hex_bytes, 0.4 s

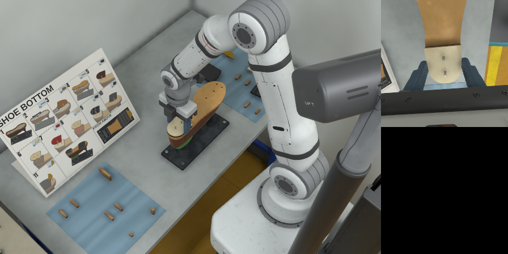R -31 1095 819, 0 100 0, 76 0 -65, 57. Base. Camera 1272, 0 80 59, 100 -1 0

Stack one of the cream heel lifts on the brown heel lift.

8017FF824800800800583800800800
